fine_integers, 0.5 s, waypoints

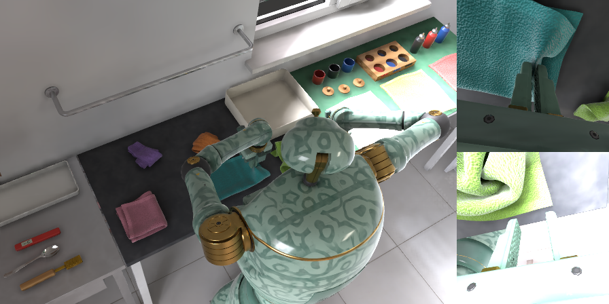R 309 -386 63, 0 0 -100, -1 -100 0, 32. L 404 -104 45, -1 0 -100, -2 -100 0, 5. Base. Camera -288 493 1451, 46 -32 -83, -49 -87 6
30901,-38619,6346,31381,-102,36,3180,40399,-10376,4465,-31391,240,82,519,0,0,0

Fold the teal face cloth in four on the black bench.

30902,-38618,6337,31380,-102,37,3180,40294,-10703,2670,-31455,243,5,675,0,-16,0
